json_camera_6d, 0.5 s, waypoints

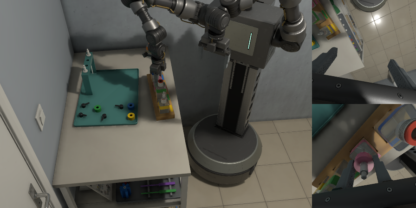R 13 -142 1825, 4 71 70, 40 -66 64, 38. L 250 -188 1418, 4 71 71, 84 36 -40, 110. Base. Camera 1289, -4 -71 -71
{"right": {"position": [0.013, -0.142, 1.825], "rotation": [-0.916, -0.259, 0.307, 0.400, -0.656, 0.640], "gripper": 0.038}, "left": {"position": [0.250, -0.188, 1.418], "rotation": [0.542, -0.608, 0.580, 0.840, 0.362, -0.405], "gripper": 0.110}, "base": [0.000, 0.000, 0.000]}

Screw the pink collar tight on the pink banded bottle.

{"right": {"position": [0.012, -0.141, 1.827], "rotation": [-0.223, -0.682, 0.696, 0.974, -0.180, 0.136], "gripper": 0.033}, "left": {"position": [0.249, -0.189, 1.419], "rotation": [0.542, -0.608, 0.580, 0.840, 0.362, -0.405], "gripper": 0.110}, "base": [0.000, 0.000, -0.001]}
